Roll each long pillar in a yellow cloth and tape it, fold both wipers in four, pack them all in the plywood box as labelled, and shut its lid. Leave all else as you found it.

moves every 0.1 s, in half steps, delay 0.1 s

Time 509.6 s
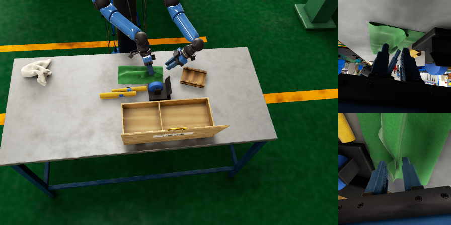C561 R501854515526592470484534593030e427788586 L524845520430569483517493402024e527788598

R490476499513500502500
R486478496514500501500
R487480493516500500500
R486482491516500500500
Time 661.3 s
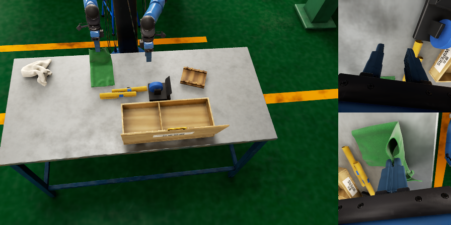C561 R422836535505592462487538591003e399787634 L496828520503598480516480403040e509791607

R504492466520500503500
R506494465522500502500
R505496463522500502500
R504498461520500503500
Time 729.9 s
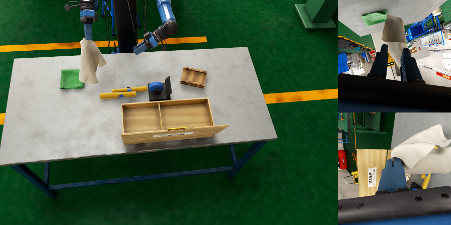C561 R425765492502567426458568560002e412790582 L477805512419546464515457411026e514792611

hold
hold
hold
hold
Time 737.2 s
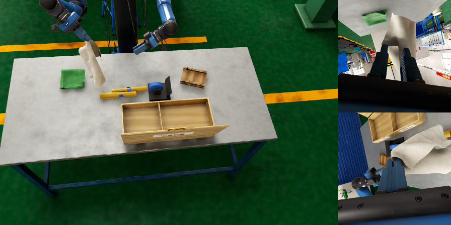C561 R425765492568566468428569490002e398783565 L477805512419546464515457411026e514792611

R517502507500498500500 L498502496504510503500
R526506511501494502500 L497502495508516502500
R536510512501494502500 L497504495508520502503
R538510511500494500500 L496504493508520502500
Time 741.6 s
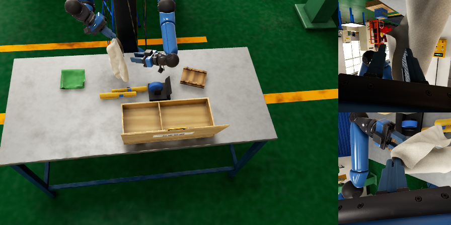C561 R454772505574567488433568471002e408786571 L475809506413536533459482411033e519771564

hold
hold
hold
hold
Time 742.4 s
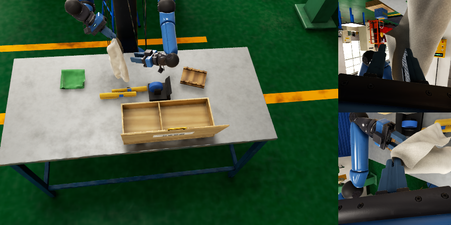C561 R454772505574567488433568471002e408786571 L475809506413536533459482411033e519771564

hold
hold
hold
hold
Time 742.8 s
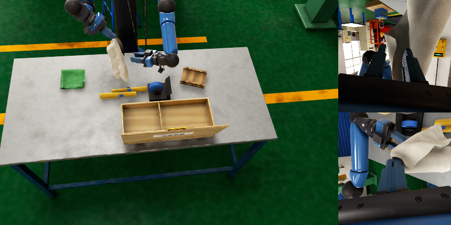C561 R454772505574567488433568471002e408786571 L475809506413536533459482411033e519771564

hold
hold
hold
hold
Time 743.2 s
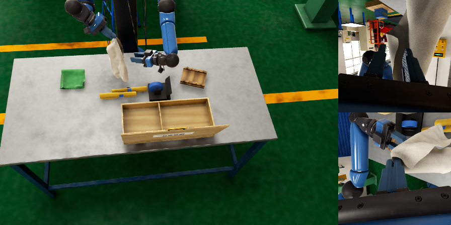C561 R454772505574567488433568471002e408786571 L475809506413536533459482411033e519771564

hold
hold
hold
hold
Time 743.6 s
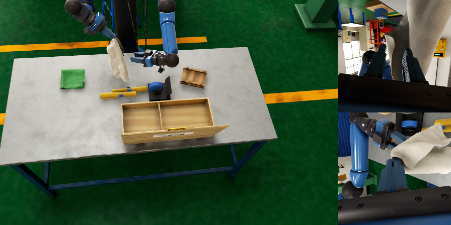C561 R454772505574567488433568471002e408786571 L475809506413536533459482411033e519771564

hold
hold
hold
L493502504
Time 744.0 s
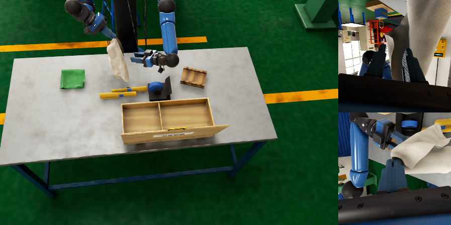C561 R454772505574567488433568471002e408786571 L475809506413536533459482411033e519771564

L486504508
L479508511
L474510514
L470510516
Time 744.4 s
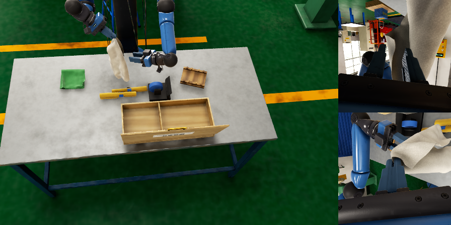C561 R454772505574567488433568471002e408786571 L472810507413536533459483411033e517773566

L472512515
L472512515
L472510515
L472512515
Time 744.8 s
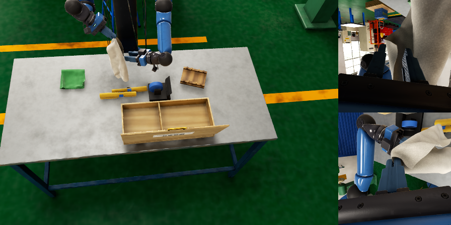C561 R454772505574567488433568471002e408786571 L466813511413536533459483411033e514775570

L472512515
L477508512
L484506509
L491502505
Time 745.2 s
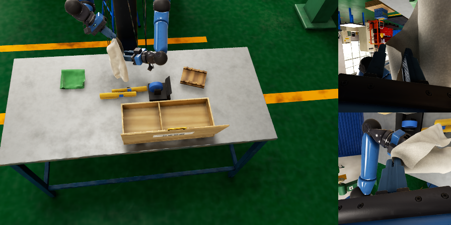C561 R454772505574567488433568471002e408786571 L460815513413536533459483411033e512777572

hold
hold
hold
L497502499500500500495
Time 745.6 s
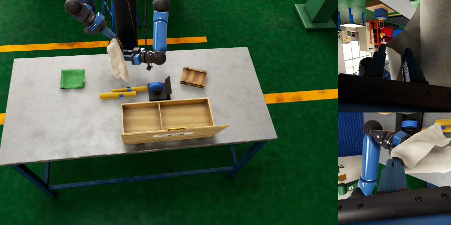C561 R454772505574567488433568471002e408786571 L459815514413536533459482411033e512777573

L494504501500500500483
hold
L498500501
hold
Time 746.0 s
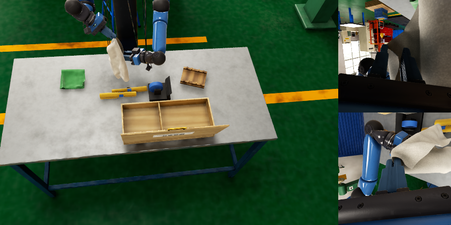C561 R454772505574567488433568471002e408786571 L459816514413536533459483411016e512777572

L500500500
hold
hold
L500498500500500500492
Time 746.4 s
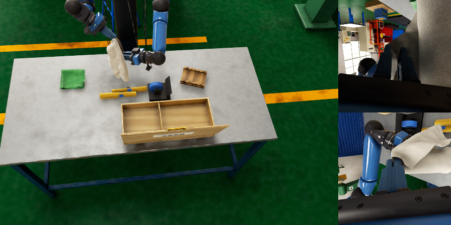C561 R454772505574567488433568471002e408786571 L459816514413536533459483411016e512777572

L500498500500500500492
L500500500500500500492
hold
L500500500500500500492
hold
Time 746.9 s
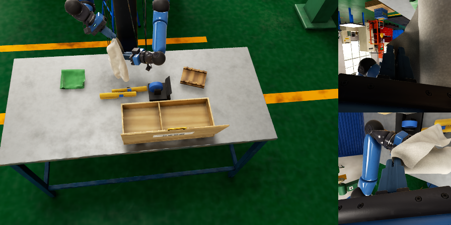C561 R454772505574567488433568471002e408786571 L459816514413536533459483411006e512777572

hold
hold
hold
L501498502500500500495
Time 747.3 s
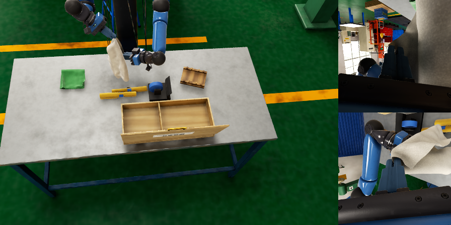C561 R454772505574567488433568471002e408786571 L459816514413536533459483411004e512777572

hold
hold
L500500500
hold
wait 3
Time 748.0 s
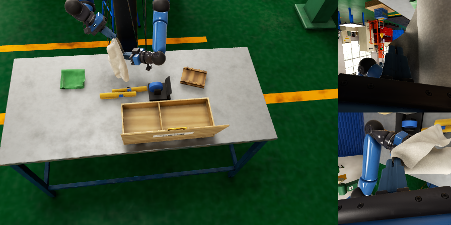C561 R454772505574567488433568471002e408786571 L459816514413536533459483411002e512777572

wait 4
R497500499501504502500 L507496501498498496500
R497500499503510501500 L516492500495494496500
R497500499503514501500 L523488501493490492500
R495502498503518501500 L528484501493488490500
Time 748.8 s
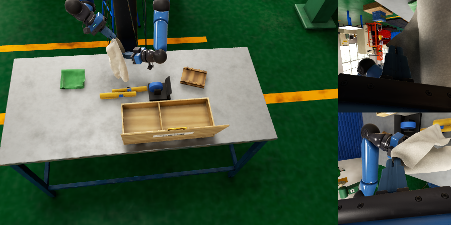C561 R454772504572567484431568476002e408787572 L462814513413541528462482409002e513780576

R494502497505520502500 L532482501491486491500
R493504495505520502500 L531482499491486491500
R493504495504520503500 L529482498490486490500
R493504495504520503500 L528482496490486490500
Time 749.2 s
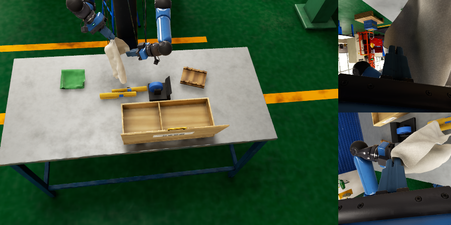C561 R452773504568569476427568489002e408788575 L469810513414549516470477407002e515784584

R493506495505520502500 L526482497493486490500
R494506497504520500500 L524480498493486490500
R494506497504522500500 L523480497490486490500
R494506497505522502500 L520478496490486490500
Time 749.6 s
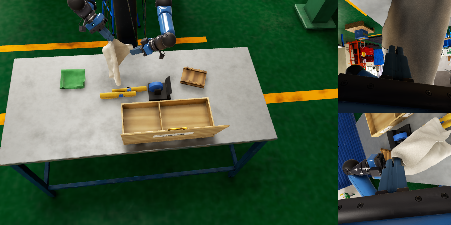C561 R451774502564570468427568504002e409789578 L474806512417556503478473406002e516786589

R494506497505520502500 L519480497490486490500
R494508497507520501500 L518480495489486488500
R494510497511518499500 L515478494489484483500
R494510497513518500500 L514476492489480479500
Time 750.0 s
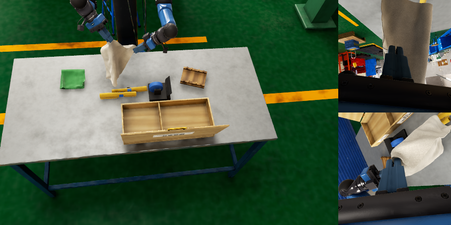C561 R449776502558573464428567518002e409789580 L478802511424564489486467407002e515788594

R494510497515518499500 L514476492488480477500
R494512497514518497500 L515476494488482477500
R494514497514518497500 L517474493488482477500
R495514498514518497500 L516474491489480479500
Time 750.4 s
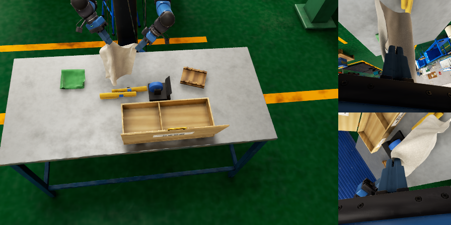C561 R448779501555576464433565535002e409789580 L482796510440575473493461408002e514789597

R495514498515516499500 L514474492489480479500
R494514497517516498500 L514474492488480477500
R494514497516518496500 L512472493486480478500
R495516498514518497500 L511472494486480478500
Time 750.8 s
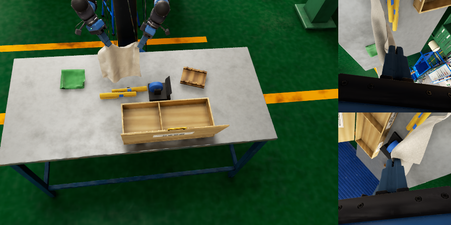C561 R447782500552579466440561551002e409789579 L485790508458580457500453412002e512789599

R497518499514518497500 L511474494488480477500
R497518499514518497500 L509474495489482479500
R500516500516512491500 L505474497491482480500
R503516501517508486500 L503476496492484481500
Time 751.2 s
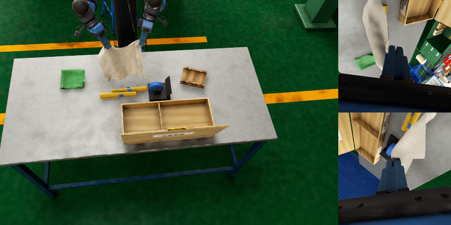C561 R446786500551580469449557565002e409789580 L487785507478581446503445416002e509789599

R504520500516506484500 L499476494493484483500
R504520500516504484500 L494474494495484482500
R505520502516504484500 L491476496495484482500
R505522502516506484500 L491476496495484482500
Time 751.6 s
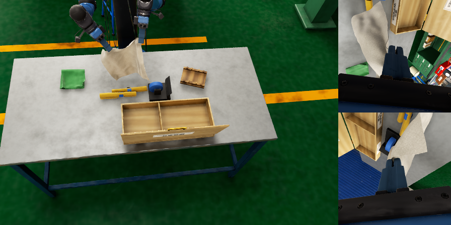C561 R448791500560577478458553574002e408789580 L486779506496581441506441419002e504788595

R507524501516506484500 L489478497495486482500
R507520501516506484500 L488476495495486482500
R508520502518506483500 L488478495495484482500
R509520500518506483500 L486480496492484481500
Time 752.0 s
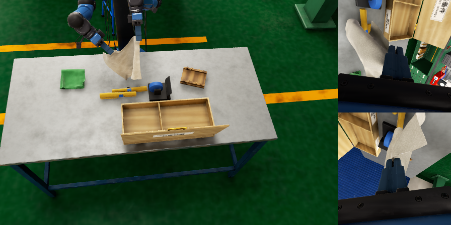C561 R449796500568572485468548582002e407789580 L484774505514578439507438422002e498786592

R509518500516506484500 L486480496492484481500
R508516502516504484500 L488480495495484482500
R510514501515502485500 L489482497497488486500
R512510501513502486500 L489486497496490488500
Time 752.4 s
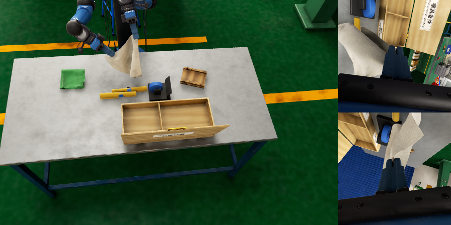C561 R451800500576565491476540588002e407789580 L481770504531572438506434425002e492784589

R513510502513500486500 L489486497497492490500
R514510504512500484500 L487486498498492492500
R515510503510500485500 L487486498498492492500
R517510502511498487500 L487488498498492492500
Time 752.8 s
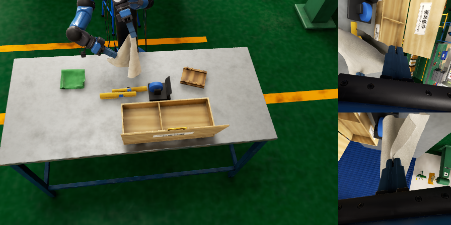C561 R454802501582556497480534592002e406789580 L478767503540569439506432427002e488781587

R519508501513498486500 L487488498498492492500
R522508502513498486500 L488488499498494492500
R522508504511498487500 L489488497498494492500
R524506503511500487500 L487488498498492492500
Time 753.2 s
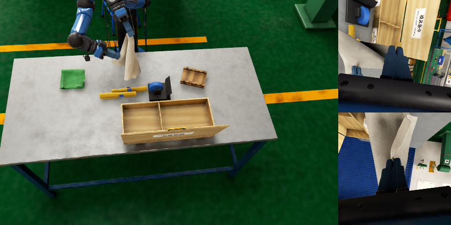C561 R459804501588548503481528594002e407789578 L475765503547565441506431428002e484779585

R524504503511500487500 L487490498498492492500
R522504504511498487500 L487490498499494494500
R519504501510498490500 L490492499497494495500
R514502501508500493500 L493494499498496496500
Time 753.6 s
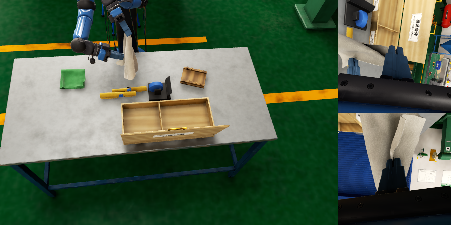C561 R464805501592538508483522596002e407788576 L473763502554562443506430429002e481777584

R507502501 L497496499499498498500
hold
R501502502500500500500
hold
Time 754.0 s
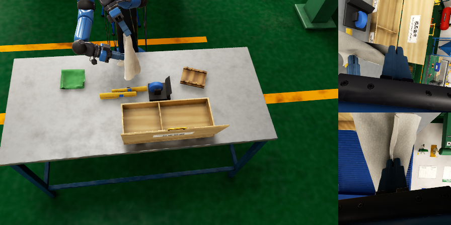C561 R465805501593536508483521596002e408788576 L473763502555562443506430429002e480777584

hold
hold
hold
hold
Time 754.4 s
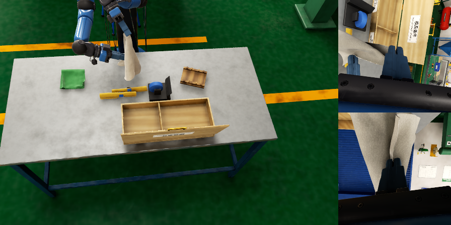C561 R465805501593536508483521596002e408788576 L473763502555562443506430429002e480777584

hold
hold
hold
hold
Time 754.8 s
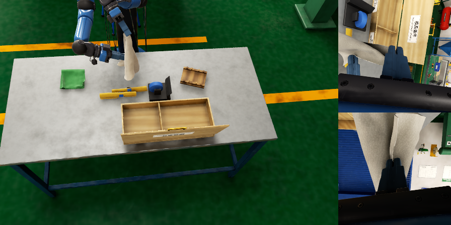C561 R465805501593536508483521596002e408788576 L473763502555562443506430429002e480777584

hold
hold
hold
hold
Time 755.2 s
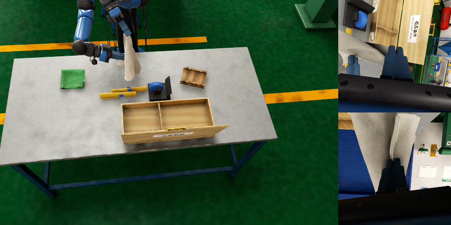C561 R465805501593536508483521596002e408788576 L473763502555562443506430429002e480777584

hold
hold
hold
hold
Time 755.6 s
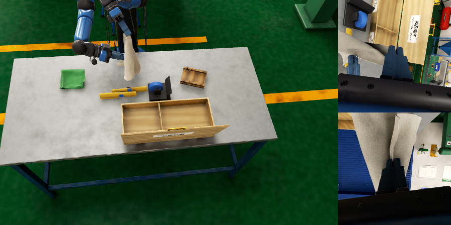C561 R465805501593536508483521596002e408788576 L473763502555562443506430429002e480777584

hold
hold
hold
R499502503501500502510
R499502503501500502508
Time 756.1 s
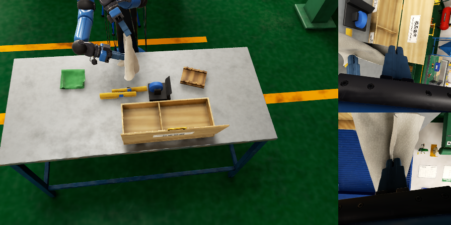C561 R465805501593536508483521596002e407788576 L473763502555562443506430429002e480777584

R500502500
R500502500
R500500500498500501508
R501500502
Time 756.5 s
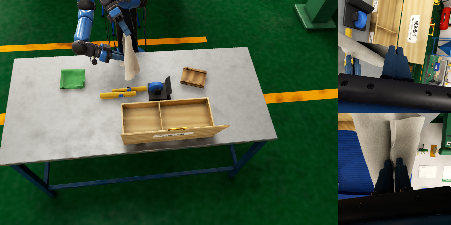C561 R465805501593537508483520597010e408788576 L473763502554562443506429429002e480777584

R504500503500500500512
R507502501
R510504501
R512504501
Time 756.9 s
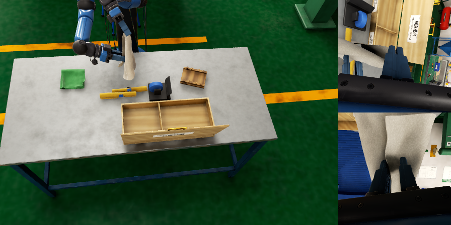C561 R466805502593537508483520596022e408788577 L473763502555562443506429429002e480777584

R510504501
hold
hold
R500498500
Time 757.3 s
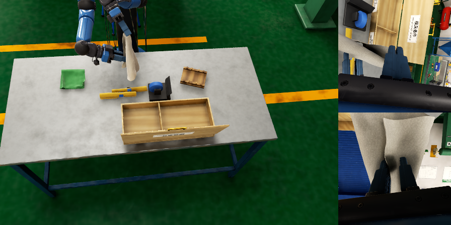C561 R468806502593537508483520596022e408788577 L473763502555562443506430429002e480777584

hold
hold
hold
hold
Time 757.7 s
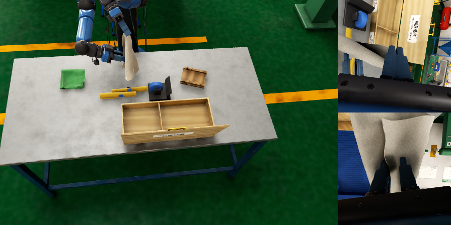C561 R468806502593537508483520596022e408788577 L473763502555562443506430429002e480777584

hold
hold
hold
hold
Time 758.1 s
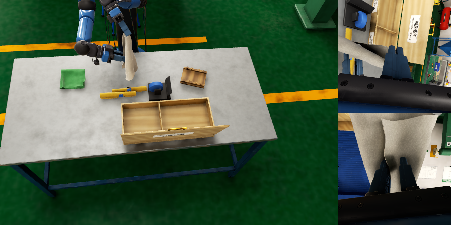C561 R468806502593537508483520596022e408788577 L473763502555562443506429429002e480777584

hold
hold
hold
hold
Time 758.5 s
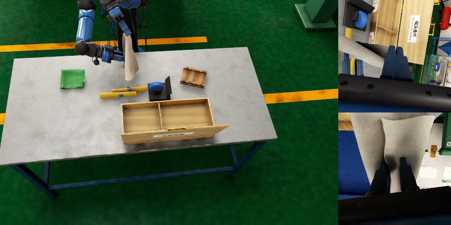C561 R468806502593537508483520596022e408788577 L473763502555562443506430429002e480777584

hold
hold
hold
hold
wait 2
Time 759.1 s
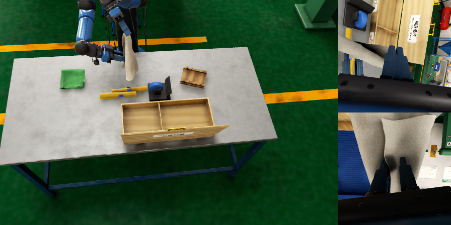C561 R468806502593537508483520596022e408788577 L473763502555562443506430429002e480777584

hold
hold
hold
R499506498
R496512497503500501500
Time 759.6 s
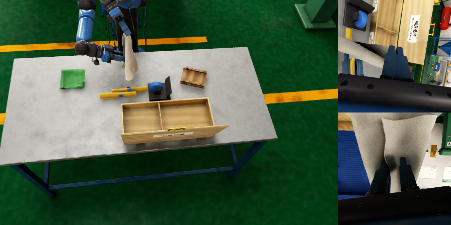C561 R468807502593537508483520596022e408788576 L473763502555562443506429429002e480777584

R493518495
R492522493504500500500
R493524492505500502500
R493524492505500502500
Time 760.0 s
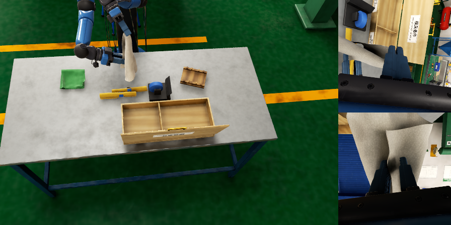C561 R466811500592537510483517597022e408787574 L473763502555562443506429429002e480777584

R492526493
R492524493503500501500
R494520494503500501500
R495514496503500501500
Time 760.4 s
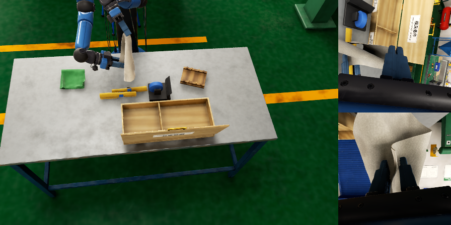C561 R464816499592537511483514597022e408786572 L473763502555562443506429429002e480777584

hold
hold
R500500500
hold
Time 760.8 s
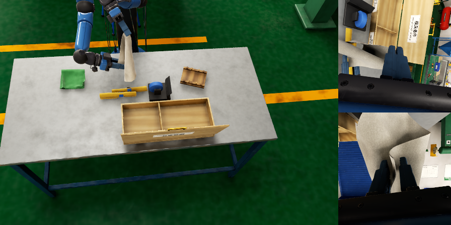C561 R464817498592537511483514598022e408786571 L473763502555562443506430429002e480777584

hold
hold
hold
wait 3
R496502500
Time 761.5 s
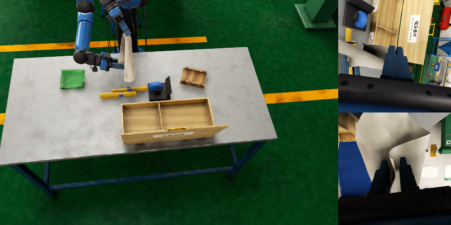C561 R464817498592537511483514598022e408786571 L473763502555562443506429429002e480777584

R490506499
R485508497
R479510495
R478514496
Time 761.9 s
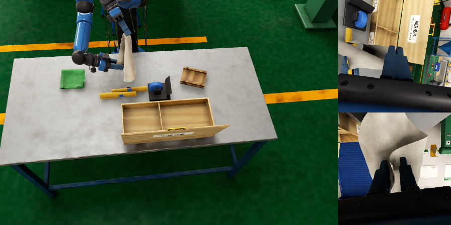C561 R461819497592537511483514598022e407786570 L473763502554562443506429429002e480777584

R478514496
R482510496
R487506498
hold
